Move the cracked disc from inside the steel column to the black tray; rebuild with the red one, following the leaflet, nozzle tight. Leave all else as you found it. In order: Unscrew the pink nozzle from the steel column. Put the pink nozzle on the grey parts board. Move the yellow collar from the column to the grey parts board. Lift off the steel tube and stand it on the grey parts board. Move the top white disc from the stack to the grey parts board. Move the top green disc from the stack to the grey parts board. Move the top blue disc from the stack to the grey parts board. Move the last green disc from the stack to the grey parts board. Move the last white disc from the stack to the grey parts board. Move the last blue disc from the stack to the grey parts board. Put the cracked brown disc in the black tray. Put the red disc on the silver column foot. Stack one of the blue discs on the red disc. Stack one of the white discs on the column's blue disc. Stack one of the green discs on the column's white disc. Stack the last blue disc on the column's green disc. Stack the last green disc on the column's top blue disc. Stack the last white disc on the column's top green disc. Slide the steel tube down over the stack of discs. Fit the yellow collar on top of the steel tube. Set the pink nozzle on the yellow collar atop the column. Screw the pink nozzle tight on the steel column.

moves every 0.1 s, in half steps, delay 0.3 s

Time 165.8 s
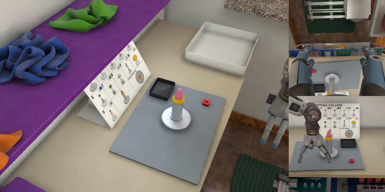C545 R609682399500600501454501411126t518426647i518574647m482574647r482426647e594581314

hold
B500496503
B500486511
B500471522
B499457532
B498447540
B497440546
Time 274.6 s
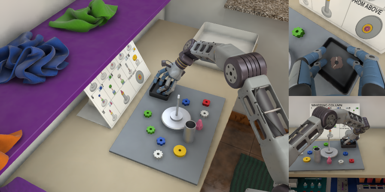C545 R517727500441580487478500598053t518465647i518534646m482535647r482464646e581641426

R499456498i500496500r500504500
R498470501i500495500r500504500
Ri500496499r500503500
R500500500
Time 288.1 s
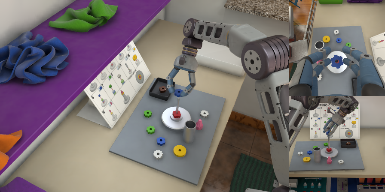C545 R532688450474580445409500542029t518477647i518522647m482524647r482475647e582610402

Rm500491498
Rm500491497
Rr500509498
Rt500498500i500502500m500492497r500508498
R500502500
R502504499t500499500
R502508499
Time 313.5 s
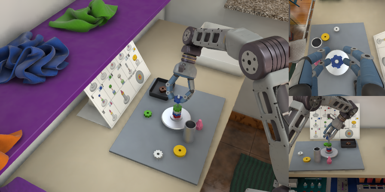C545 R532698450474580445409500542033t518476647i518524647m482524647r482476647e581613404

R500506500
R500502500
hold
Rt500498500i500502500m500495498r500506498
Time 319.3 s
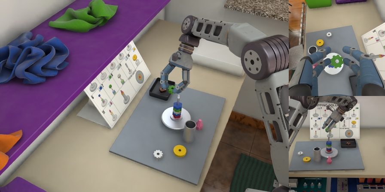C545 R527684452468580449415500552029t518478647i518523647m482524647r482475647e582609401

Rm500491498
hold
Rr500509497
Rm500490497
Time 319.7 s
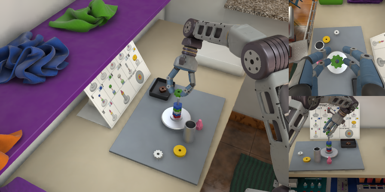C545 R532688450474579445409500542029t518478647i518523647m482524647r482476647e582610402

Rr500510498
Rm500489497r500510498
hold
Rm500489497
Rt500498500i500502500m500490497r500509497
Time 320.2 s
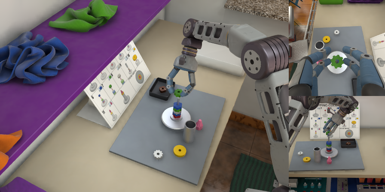C545 R532688450475580445409500542029t518478647i518523647m482524647r482476646e582610402

R502502499
R503504500
R503508500
R500512500m500491497
R500512500
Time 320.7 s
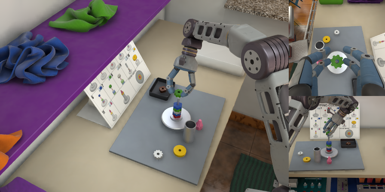C545 R532688450475580445409500542032t518476647i518524647m482524647r482476647e582610402

R500512500
hold
hold
R500500500r500509498
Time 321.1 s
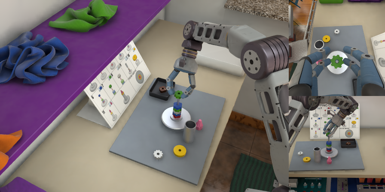C545 R532690450475580445409500542032t518476647i518524647m482524646r482476646e582610402

hold
R500502500
R500514500
R500528500
R500544500
R500552500
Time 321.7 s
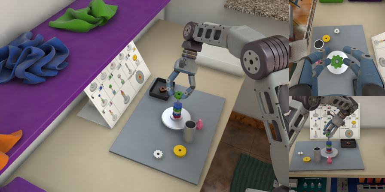C545 R532691450475580445409500542032t518476647i518524647m482524646r482476647e582611403

R500544500
R502528499
R502514499
hold
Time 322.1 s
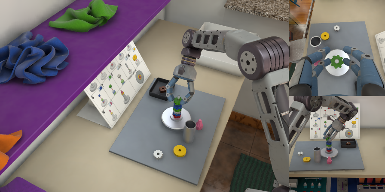C545 R532701450475579445409500542032t518476647i518524647m482524646r482476647e581613405

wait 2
Rt500496500i500503500m500494498r500505498
R500498500t500493500i500507500m500499498r500501498
Rt500490500i500510500m500504499r500496499
Rt500489500i500511500m500509500r500490500
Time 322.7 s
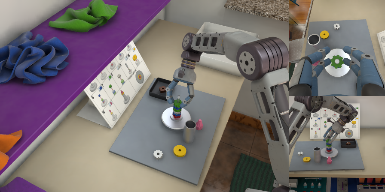C545 R532703450475580445409500542032t518476647i518524647m482524646r482476647e581614406

R500498500t500489500i500511500m500515500r500485500
R500494500i500508500m500513501r500486501
R497478497i500505500m500509501
R494464489
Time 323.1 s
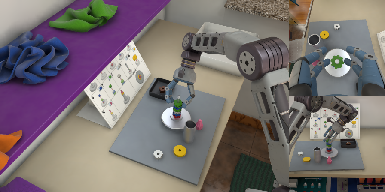C545 R532703450475580445409500542052t518466647i518534647m482528646r482472646e581614406

R481472464
R468492436
R460514416
R459530415
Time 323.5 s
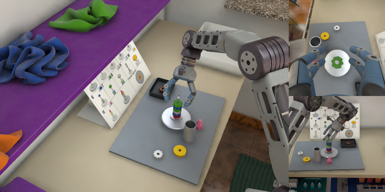C545 R532699449475580445409500542067t518458647i518541647m482541647r482459647e581612404

R457542413
R459546415
R459548415
R460550416
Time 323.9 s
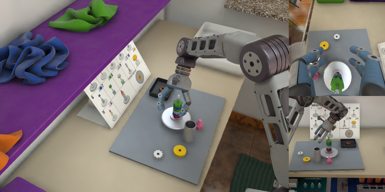C545 R524701434475580445409500542067t518458647i518542647m482542647r482458647e578606395

R462550420
R466550427
R475550448
R486544470
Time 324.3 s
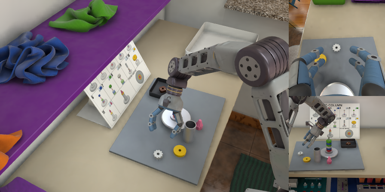C545 R515711416475579445409500542067t518458647i518542647m482542647r482458647e573604389

R494526487
hold
R500500500
hold
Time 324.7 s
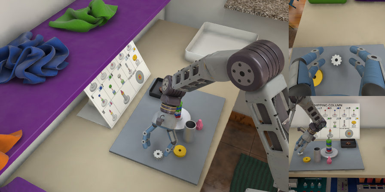C545 R510721404475579445409500542067t518458647i518542647m482542647r482458647e568605387

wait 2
R502516499t500504500i500497500m500497500r500503500
R502532499t500507500i500493500m500493500r500507500
R502534499t500510500i500490500m500490500r500510500
R502524499t500511500i500489500m500489500r500511500
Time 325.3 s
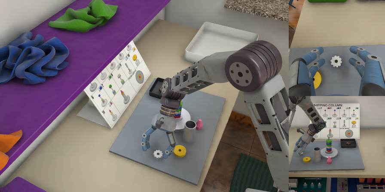C545 R509723404474579445409500542067t518458647i518542647m482542647r482458647e567606387

R500512500t500511500i500488500m500488500r500512500
Rt500503499i500496499m500496499r500504499
Rt500512497i500482495m500482495r500517495
Rt500503500i500498500m500498500r500502500
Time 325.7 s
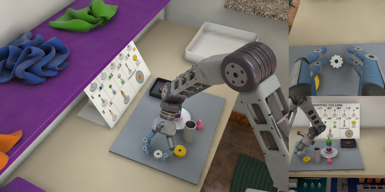C545 R509728403474579445409500542048t518469647i518533647m482533647r482467647e565608390

Rt500500501i500500501m500499500r500501500
R500496500t500506498i500490497m500484495r500516496
R500478500t500517493i500474489m500470488r500529489
R501456502t500518492i500474488m500469487r500530487
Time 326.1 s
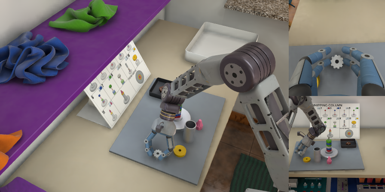C545 R509729403474579445409500542023t518480645i518519644m482524646r482475646e565609390

R504434507t500492504i500512505m500499501r500501501
R507422515
R513418528t500488505i500518507r500502501
R519420542t500496501m500497500r500504500
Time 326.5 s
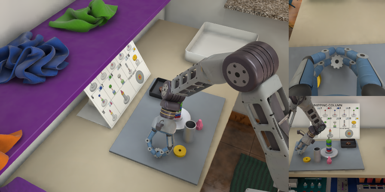C545 R509724403474579445409500542000t518491641i518503638m482523646r482476646e567606388

R526428557
R531434566m500496499r500505499
R535446577m500495499
R540454586r500505499
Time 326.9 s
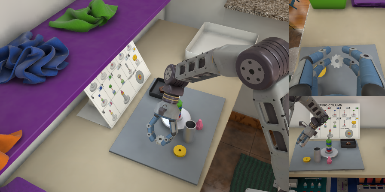C545 R512708409474580445409500542028t518478647i518521647m482525647r482475647e573601384

R542460589m500494499
R544464591r500506499
R542468592m500493498r500506498
R540472586r500507498
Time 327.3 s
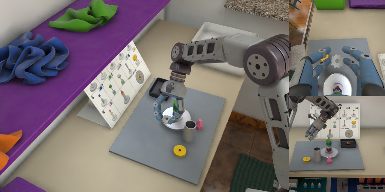C545 R520695425474580445409500542028t518478647i518522647m482525647r482475647e578601388

R532484567m500493498
R522498546m500493498r500507498
R510502525m500492498
Rr500508498
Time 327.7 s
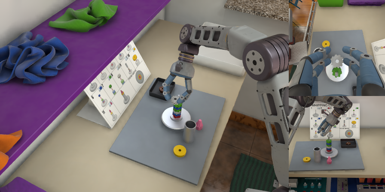C545 R529688444474580445409500542028t518478647i518522647m482525647r482476647e582607398

hold
Rm500491497
Rr500509497
hold
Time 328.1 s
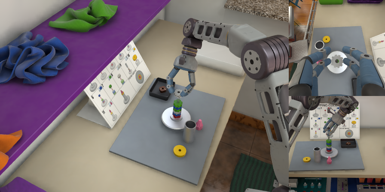C545 R532687450475580445409500542028t518478647i518522647m482524647r482476647e582610402

Rm500490497
Rr500510497
Rt500498500i500502500m500491497r500508497
R503504500
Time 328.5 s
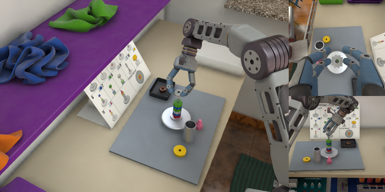C545 R532688450475580445409500542028t518478647i518522647m482524647r482476647e582610402

R503506500
R503508500
R500510500
R500512500m500492498r500509498
R500512500
R500508500
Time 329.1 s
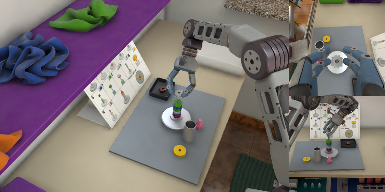C545 R532689450475580445409500542032t518476647i518524647m482524646r482475646e582610402

hold
hold
R500520500
R500540500
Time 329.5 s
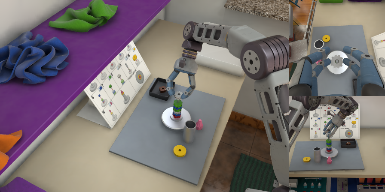C545 R532691450475580445409500542032t518476647i518524647m482524646r482475646e582611403

R500544500r500509499
R500534500
R500520500
Rm500493498
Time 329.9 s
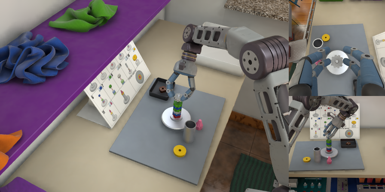C545 R532695450475579445409500542032t518476647i518524647m482524646r482475646e582612404

hold
Rr500509498
R500502500t500499500i500501500m500494498r500508498
R500500500t500495500i500505500m500498499r500504498
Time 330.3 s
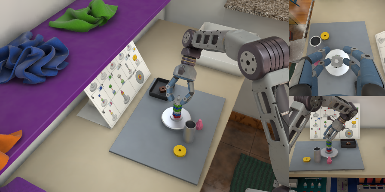C545 R532699450475580445409500542032t518476647i518524647m482524646r482476647e581613405

Rt500492500i500508500m500503499r500499498
Rt500490500i500511500m500507499r500493499
R500500500t500490500i500511500m500512500r500488500
Rm500511501r500488501
R500494500m500508501r500491501
R500478500
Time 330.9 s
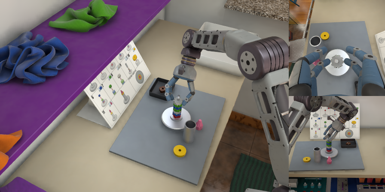C545 R532699450475580445409500542051t518466647i518533647m482529646r482472646e581613405

R500460497502500499500
R505444488509500495500
R511440475516500492500
R518462462525500490500
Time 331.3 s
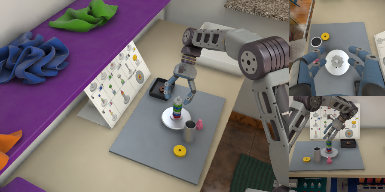C545 R532696450475580445409500542061t518461647i518539647m482539647r482462647e582613404

R520492455530500486500
R522510451531500485500
R522522451533500483500
R523528453534500485500
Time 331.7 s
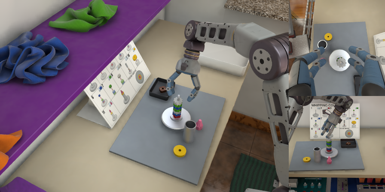C545 R534688446479586454409500542061t518461647i518539647m482539647r482461647e584603393

R522534451534500485500
R522538451533500483500
R520540452531500485500
R515542467522498489500
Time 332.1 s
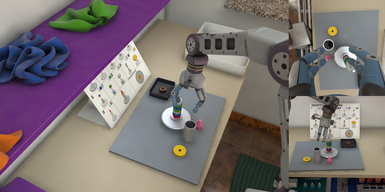C545 R540693435490597479409499542061t518461647i518539647m482539647r482461647e588592376

R509540480512498493500
R504526492505500496500
hold
hold
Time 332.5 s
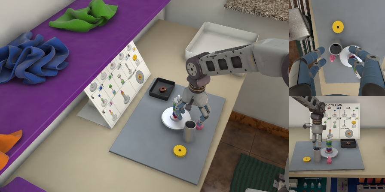C545 R544702428499600498409500542061t518461647i518539647m482539647r482461647e590587364

hold
hold
R499522498t500504500i500496500m500497500r500504500
R495546497t500505500i500495500m500495500r500505500
R496564495t500505500i500495500m500495500r500505500
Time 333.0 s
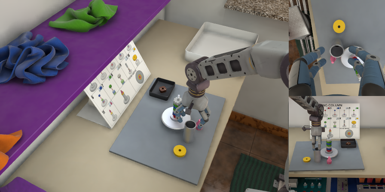C545 R544704427500600500409500542061t518461647i518539647m482539647r482461647e589588364

R500566497t500505500i500495500m500495500r500505500
R500556500t500506500i500495500m500495500r500505500
R500538500t500506500i500495500m500495500r500505500
R500516500t500506500i500495500m500495500r500505500
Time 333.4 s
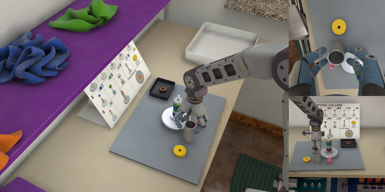C545 R543714426500600499409500542052t518466647i518534647m482534647r482466647e586589368

Rt500506500i500495500m500495500r500505500
R500500500t500506500i500495500m500495500r500506500
Rt500506500i500495500m500495500r500506500
Rt500500499i500495500m500495500r500506500
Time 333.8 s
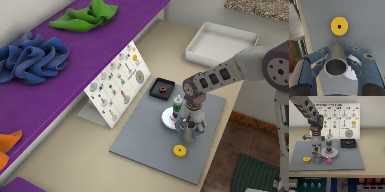C545 R543720426500600499409500542039t518474647i518529647m482529647r482472647e583592372

Ri500495500m500495500r500506500
Ri500498500m500500499r500501500
Rt500507499i500494498m500494498r500507498
Rt500512498i500488496m500487496r500514495
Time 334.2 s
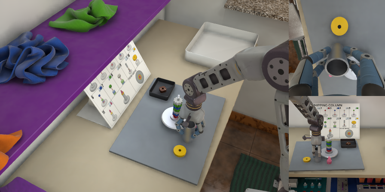C545 R543721426500600499409500542030t518478647i518524647m482525647r482477647e583592372

Rt500514496i500483493m500482494r500519493
Rt500510497i500485495m500485496r500515495
R500496500t500508497i500488496m500488496r500512496
R500480500
R500458503m500487496
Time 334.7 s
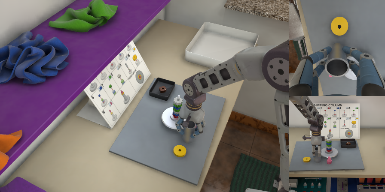C545 R543721426500600499409500542026t519480646i518521646m482523646r482479647e583592372

R496436508t500510497i500486495m500486495r500514495
R494420515t500511496i500484494m500484494r500516494
R491416523i500483494m500483494r500517494
R488416533t499511496
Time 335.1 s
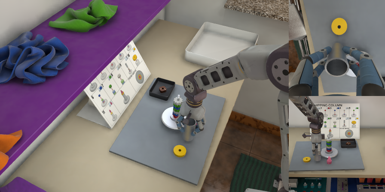C545 R543715427500600499409500542026t519480646i518522646m482523646r482479647e584591370

R483418542m500484495
R481416549
R479420556
R477424563
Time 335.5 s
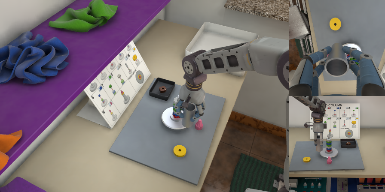C545 R541698432500600500409500542025t519480646i518521646m482522646r482479647e588588366

R476432569
R475444567
R481480549
R489518527
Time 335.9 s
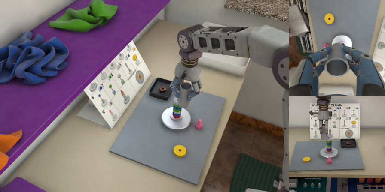C545 R537681444500600499409500542025t519480646i518521646m482522646r482479647e587590369

R496538511
R500540503
R500534500
R500524500
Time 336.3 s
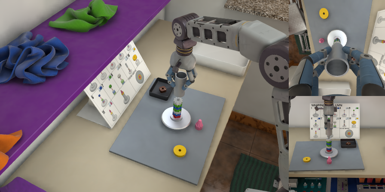C545 R533679453500600499409500542025t519480646i518521646m482522646r482479647e583594377

R500512500
hold
hold
hold
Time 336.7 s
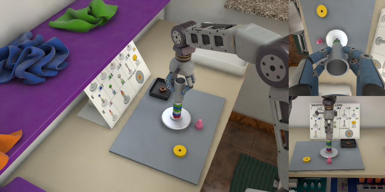C545 R533686454500600499409500542025t519480646i518521646m482522646r482479647e582595379

hold
R500500500
R502504499500498500500
R502506499500486500500t500512496i501484495
R500506500500474500500
R498506501500468500500
R500506500500468500500
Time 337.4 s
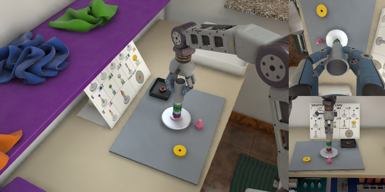C545 R533687454500600499409500542025t519480646i518521646m482522646r482479647e582595379

R500510500501468502500
R500512500500470500500
R500512500500480500500
Rt499511496i501484495m501484495r501516495
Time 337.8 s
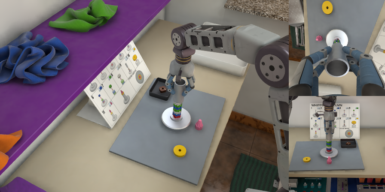C545 R533688454500600500402500522025t519480646i518521646m482522646r482479647e582595379

hold
hold
R502502499499514498500i501485495m501484494r501516494
R502496499499528498500
